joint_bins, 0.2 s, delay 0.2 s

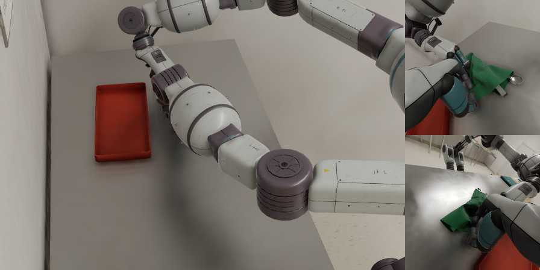R joints -36 126 48 56 146 -98 -128, 739 -554 -2, 0 3 -100, -51 86 2, 1, tips 24 43 133, 27 74 134, 9 54 92. L joints 121 -9 -87 61 99 -55 -22, 730 -424 -1, 0 -3 -100, -5 100 -3, 1, tips 24 -42 133, 27 -74 135, 9 -55 93. Torso joints 310. Base. Camera 873 1093 1135, -11 -78 -61, -99 15 -1

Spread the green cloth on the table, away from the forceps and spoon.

128 128 128 128 128 128 128 0 128 129 127 128 127 128 128 129 126 128 128 128 128 128 128 128 0 128 128 128 128 128 128 128 128 125 128 128 128 128
